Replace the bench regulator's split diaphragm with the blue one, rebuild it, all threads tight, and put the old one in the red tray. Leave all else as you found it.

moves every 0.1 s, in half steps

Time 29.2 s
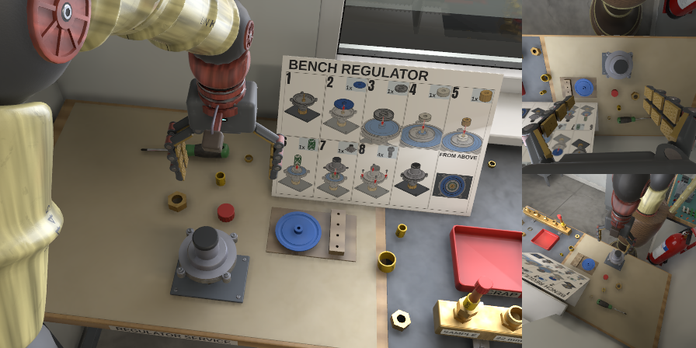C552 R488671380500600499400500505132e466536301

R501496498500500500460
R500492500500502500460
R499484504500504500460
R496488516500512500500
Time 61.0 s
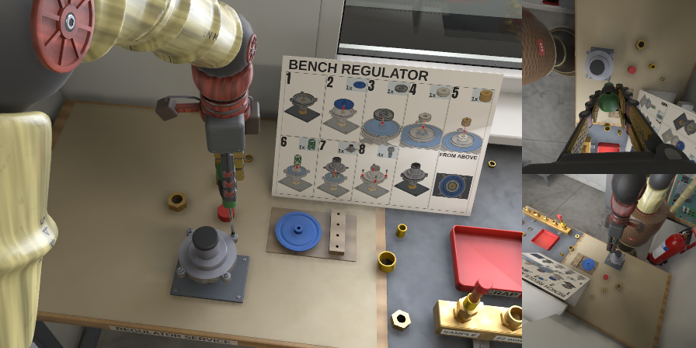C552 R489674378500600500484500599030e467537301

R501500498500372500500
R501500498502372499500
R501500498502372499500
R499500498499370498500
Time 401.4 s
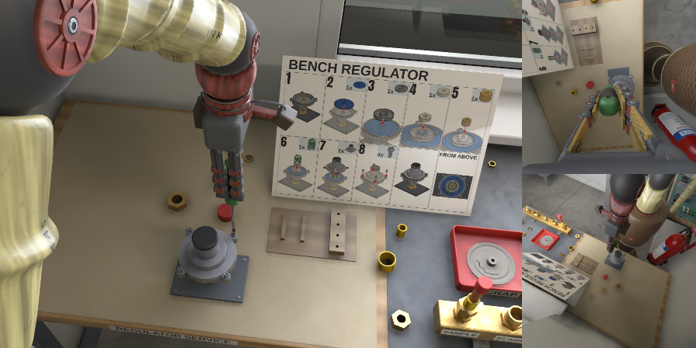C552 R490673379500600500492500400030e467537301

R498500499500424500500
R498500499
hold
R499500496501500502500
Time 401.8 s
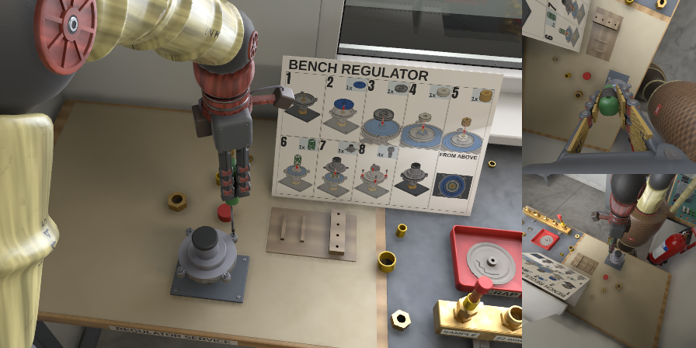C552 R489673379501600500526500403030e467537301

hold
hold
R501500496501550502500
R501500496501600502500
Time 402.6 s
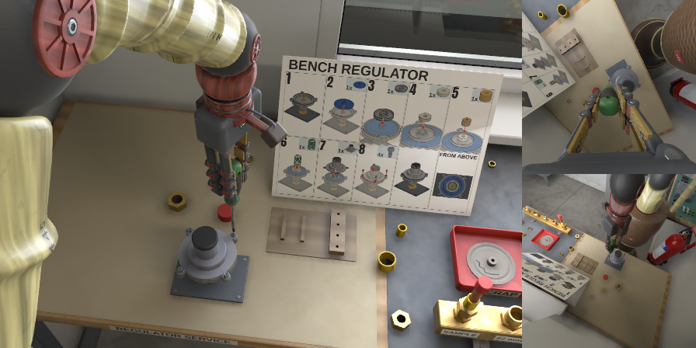C552 R490674378500600501433500426030e467537300

R502498491498626501500
R500496492498626501500
R498496492498626501500
R498498492498626501500
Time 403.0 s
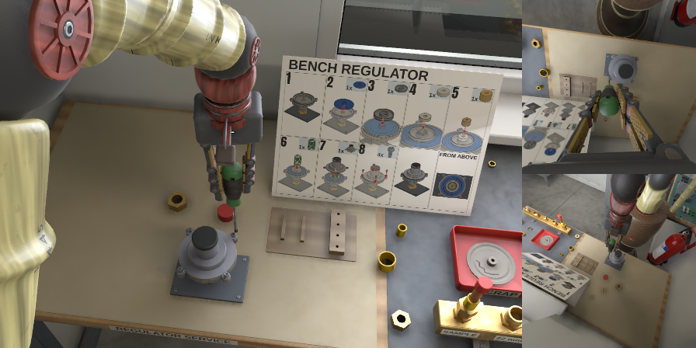C552 R490674377501600501400501505030e467537299

R496498495499626502500
R495498497501626502500
R496496499501626502500
R496496499501626502500
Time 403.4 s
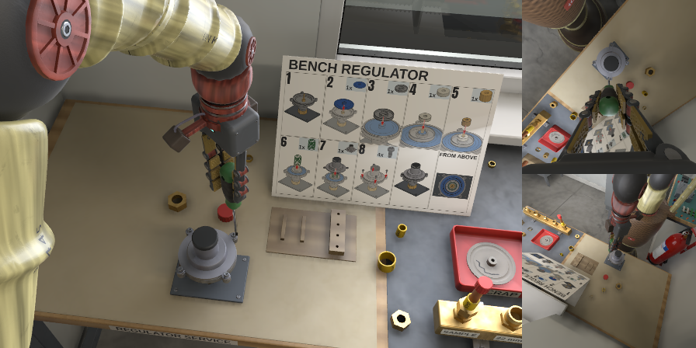C552 R489674377501600500441501581030e466537300

R498496501501624504500
R496498499501624502500
R496496501501626502500
R496496501501626502500
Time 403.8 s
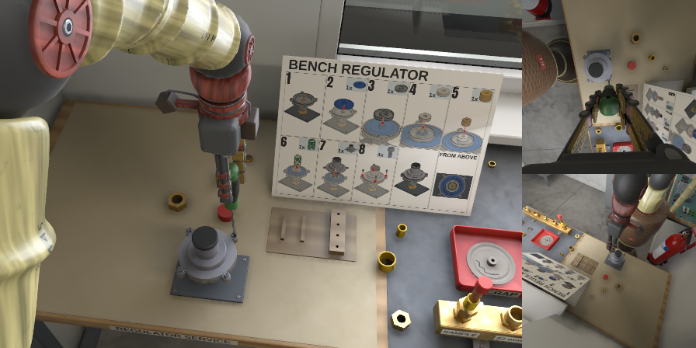C552 R488674377501600499526501597030e466537300

R499496502502626501500
R501498502502626501500
R501496502502626501500
R501496504502618501500
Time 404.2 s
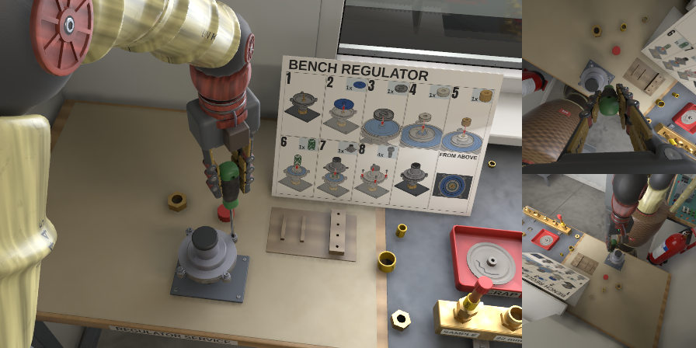C552 R488674378500600500591500541030e466537301

R501492502502576501500
R500490500502522501500
R499490498502456501500
R498492494502406501500
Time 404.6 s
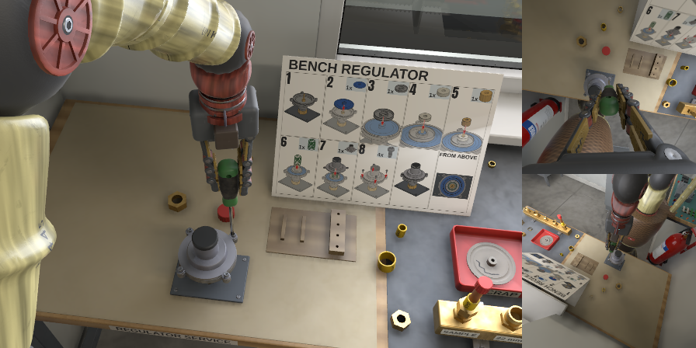C552 R488673379500600500598500521031e466537300

R500496492500380500500
R500498492499376498500
R502498493499374498500
R503496495499374498500
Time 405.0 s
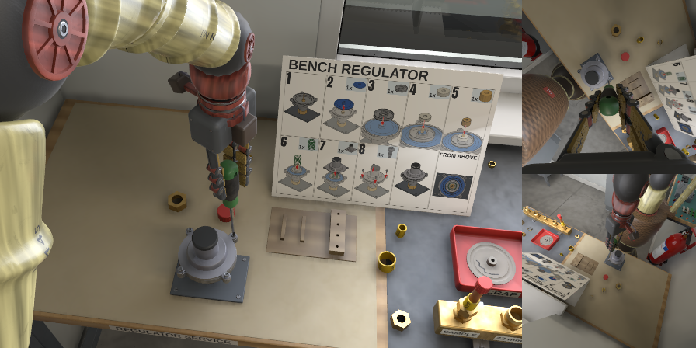C552 R488673378500600500548500588030e466537299

R503496495500374500500
R503496495500376500500
R505498494500376500500
R505498496499374498500
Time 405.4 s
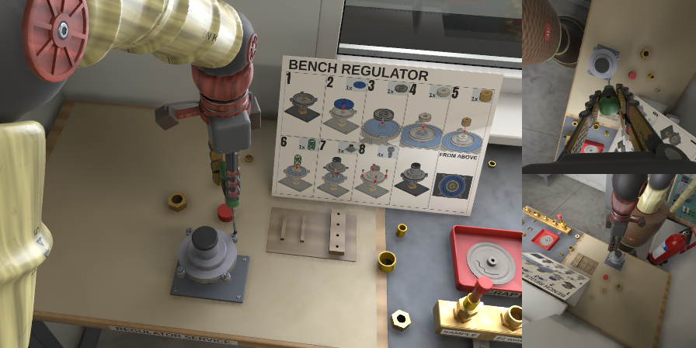C552 R488673377500600500463500593030e466537299

R506498498501374498500
R504496499501374498500
R504496499500374500500
R504496499500374500500
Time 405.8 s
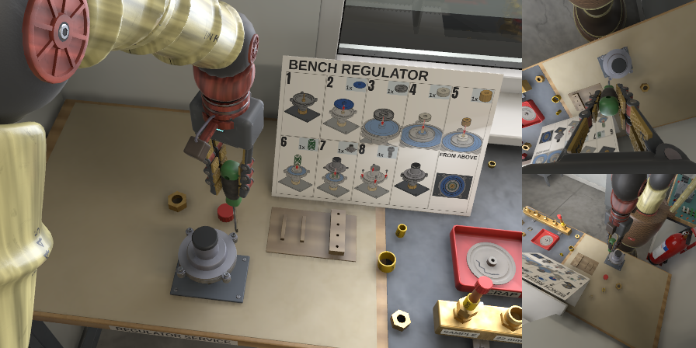C552 R489673377500600500404500529030e467537299

R502496501500374500500
R502498501499374498500
R501500502501374498500
R501502502502374499500
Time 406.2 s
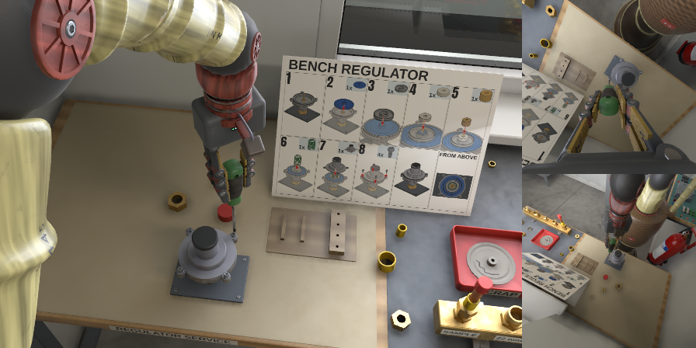C552 R490673378500600500417500444030e467537300

R499500502502374499500
R499500502499374498500
R498500501499374498500
R498500499499382498500
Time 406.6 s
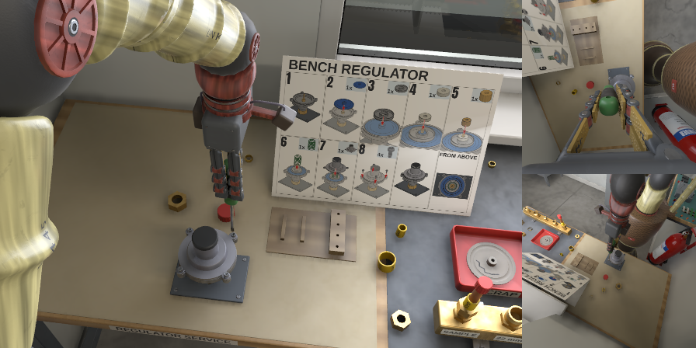C552 R489674379500600501492501400030e467538301

R499498496500424500500
R499498496498470499500
hold
R501498498498500499500
